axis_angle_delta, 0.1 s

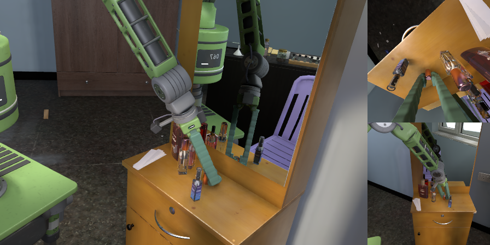R 815 292 776, 32 32 -89, -71 71 0, 17. Camera 1102 -460 1318, -42 80 -43, 86 51 10

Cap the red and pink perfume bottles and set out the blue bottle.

position: 0.0 0.0 0.6; gripper: 0.0
